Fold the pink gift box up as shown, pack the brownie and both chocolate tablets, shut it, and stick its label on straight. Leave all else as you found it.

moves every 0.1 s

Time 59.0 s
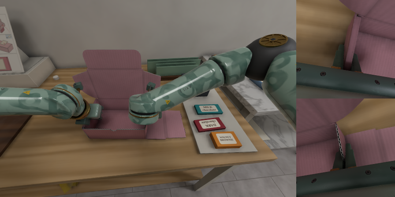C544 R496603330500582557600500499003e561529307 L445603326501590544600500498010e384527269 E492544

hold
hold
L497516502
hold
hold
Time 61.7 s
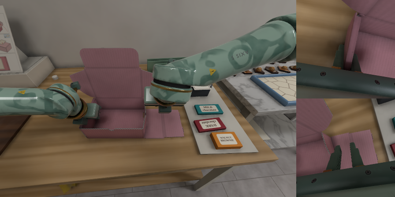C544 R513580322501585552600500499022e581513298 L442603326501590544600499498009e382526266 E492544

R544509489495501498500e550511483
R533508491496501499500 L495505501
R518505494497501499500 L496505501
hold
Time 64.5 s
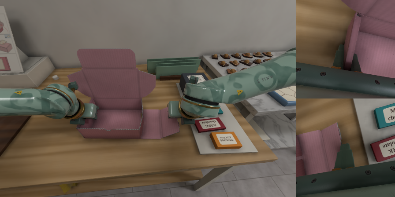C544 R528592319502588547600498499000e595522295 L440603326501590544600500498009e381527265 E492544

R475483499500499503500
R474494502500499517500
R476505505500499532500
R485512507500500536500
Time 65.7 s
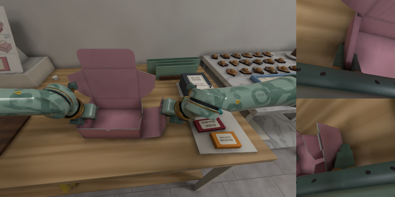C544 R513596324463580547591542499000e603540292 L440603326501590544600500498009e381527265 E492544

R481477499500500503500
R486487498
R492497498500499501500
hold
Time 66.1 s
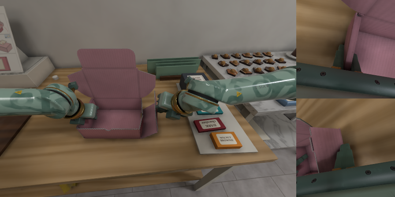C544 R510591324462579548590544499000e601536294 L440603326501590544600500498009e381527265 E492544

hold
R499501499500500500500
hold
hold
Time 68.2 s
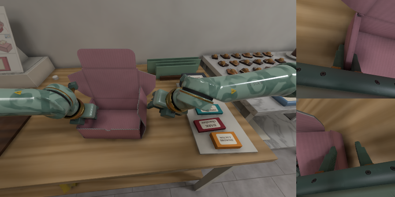C544 R502588324460579547589545500044e597536296 L440603326501590544600500497009e381527265 E492544

R453492499500500488500
R464496499500500485500
R475499497500498492500
hold
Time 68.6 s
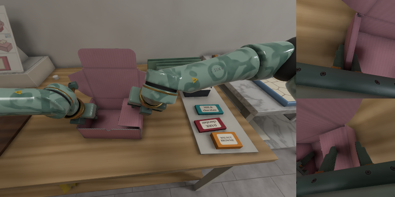C544 R491586324473584547595531500044e576528304 L441603326501590544600500498009e382527265 E492544

hold
hold
hold
R496508500500500492500
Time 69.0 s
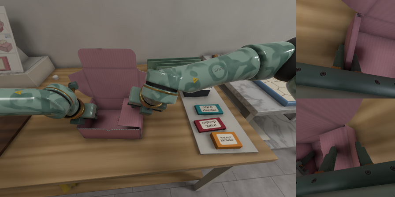C544 R491586324473584547595530500045e576528304 L440603326501590544600500497009e381527265 E492544

R493514500500500483500
R494518500500500479500
R499521499500500479500
R503522499500501486500
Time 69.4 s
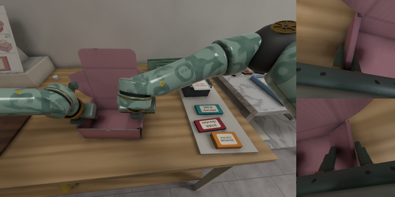C544 R490594324498588547600502500045e559523305 L441603326501590544600500497009e381527265 E492544

R505520500
R507518500
R507515500
R504509499
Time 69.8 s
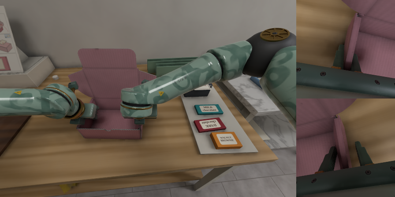C544 R492600324500588547600500499045e558526306 L441603326501590544600500497009e381527265 E492544

hold
hold
R500501499500500500460
R500501499500500500460
R500501500500500499461
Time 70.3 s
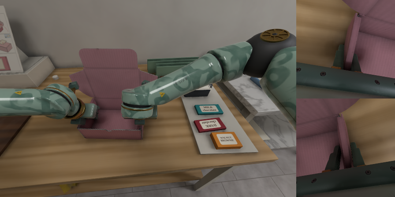C544 R492600324499588547600501500019e559526306 L441603326502590544600499497009e381527265 E492544

hold
hold
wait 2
R498502499
hold
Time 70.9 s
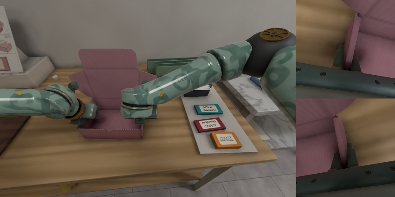C544 R492600324501588547600500499009e558526306 L441603326502590544600500497009e381527265 E492544

hold
R498504499500499500508
R498507499
R498509499
R498510499
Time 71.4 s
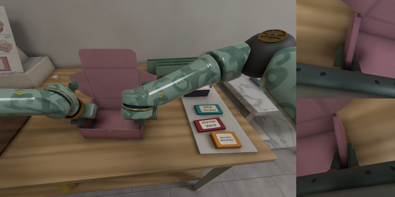C544 R492601324501588547600500499010e558527306 L441603326502590544600499497009e381527265 E492544

R498511500
R498513500
R498515500
R498517500
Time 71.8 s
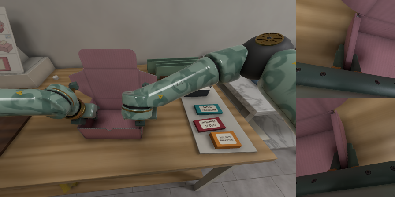C544 R492603324501589546600500499010e558528307 L441603326501590544600500497009e381527266 E492544

R499517501
hold
hold
R498515502504499500500
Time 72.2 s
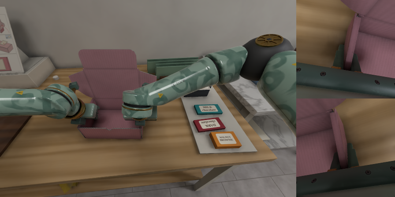C544 R492604324500590544600500499010e558529307 L441603327501590544600500497009e381527266 E492544

hold
hold
R499502501500500500500 L498502501500500500500
hold
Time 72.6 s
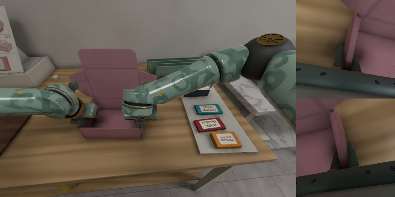C544 R492603323500591542600500499010e559528306 L441603326501590544600500498009e381527265 E492544

hold
L499502499
R499500499500500500500 L499501499500500500500
hold
hold
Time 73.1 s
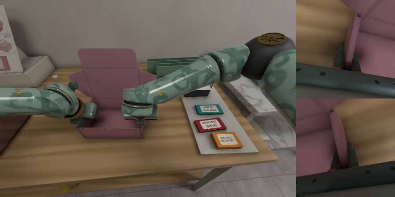C544 R493603323500591542600500499010e559528306 L441603326502590544600499498009e381527265 E492544

hold
hold
R499501499501500500540 L499501498500500500540
R499501499501500500540 L499501498500500500540
R500501499500500500540 L500501499500500500540
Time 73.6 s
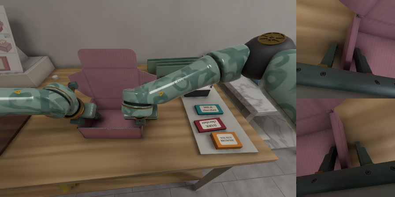C544 R493603323501590543600500499050e559528306 L441603326502590544600499498049e381526265 E492544

R499502499500500500521
hold
R499501499 L499502499
R499493494504499500500 L499496496503500500500
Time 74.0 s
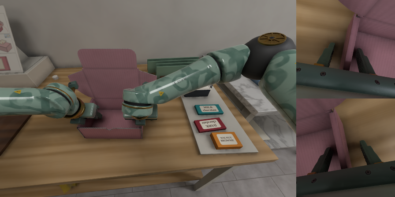C544 R493603323500590543600500499066e559528306 L441603326502590544600499498050e381526265 E492544

R499479484506499500500 L498486490504500500500
R500465474503500500500 L498476485
R501455471499501500500 L498472482
R511455477492505501500 L498471482
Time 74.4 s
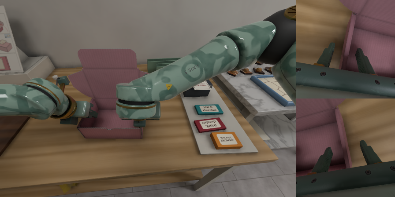C544 R494586313500589545600501498066e559517304 L441592320502588547600499497050e378522260 E492544

R527462488482511502500 L498472482499500500500
R541473499475516504500e557504493 L498474481497499500500
R550483507473521505500e560513491 L496475478495498500500
R553491512477525505500e556516488 L493477475493498500500
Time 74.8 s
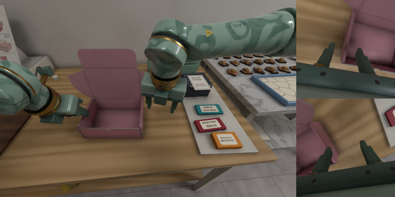C544 R512575314501599512596502471066e579515300 L439579310501590543600499499050e375515252 E492544

R552495516484529504500 L490480472490497500500
R553498518491533502500 L487483470488496499500
R554500520496536501500 L486485468487496499500
R555502520499537500500 L486486467486496499500
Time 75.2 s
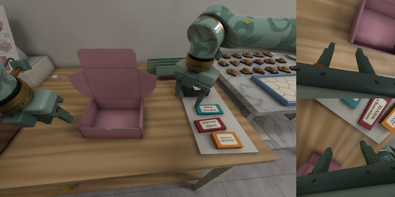C544 R535574322499600500570501429066e599520292 L434571298500596527600499504050e372510243 E492544

R554503520500537499500 L487487467485495499500
R554507521500537499500 L487488468486495499500e499496492
R552512521500535500500 L487489471487496500500e498499495
R547517518500531500500 L488490475488497500500e499500498
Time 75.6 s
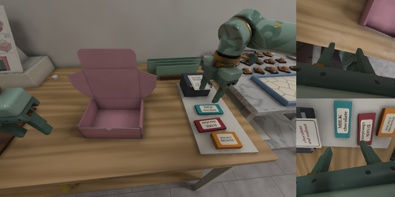C544 R556577330499600500530500404066e611524283 L430566286500599510599499510050e369510236 E492544

R538518514500526499500 L491491479490497500500e500499500
R524514508500517499500 L493495485493498500500e502497502
R510507503
hold
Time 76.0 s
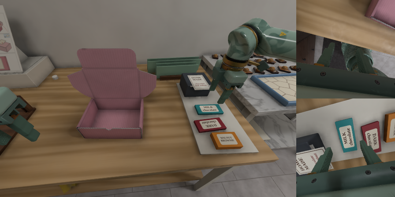C544 R567582335500600500504500400066e615528280 L427563280500600500599500513050e368511233 E492544

R500500499500501500500
L499500499
hold
R497509497
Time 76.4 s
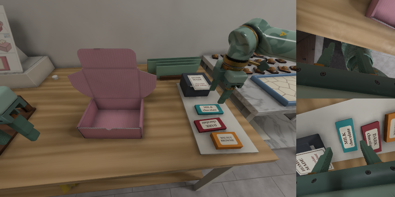C544 R567582335499600500503500400066e615528280 L427563281500600500599500513050e368510234 E492544

R496523495
R496532495500501499500
R498534497
R499530498501500500500
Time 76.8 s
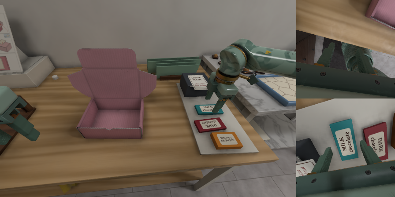C544 R566594333500600500502500400066e616533281 L427563281500600500599500513050e368510234 E492544

R499522498
R499514498 L499501498
R499509499
R499505499
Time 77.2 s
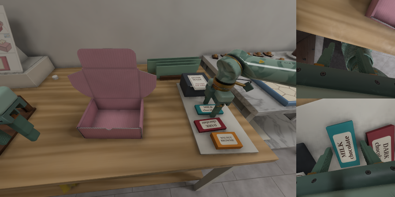C544 R566601333500600500503500400066e616536281 L427563280500600500599500513050e368510234 E492544

R499502499
hold
hold
R499500499500500500483
hold
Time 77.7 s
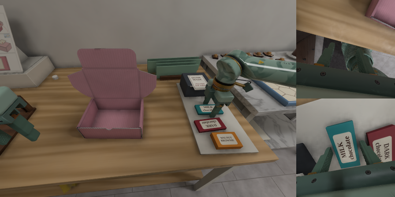C544 R566602333500600500503500400052e616536281 L427563280500600500599500513050e368510234 E492544

hold
R499500498500500500496
R499487498
R499463499
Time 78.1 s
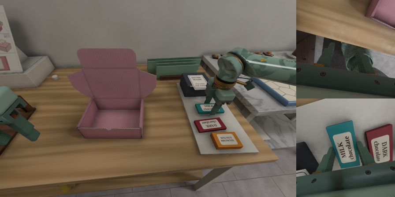C544 R566597333500600500502500400051e616535280 L427563280500600500599500513050e368510234 E492544

R499445499
R498441497
R490445494500495500500
R477454490500485500500
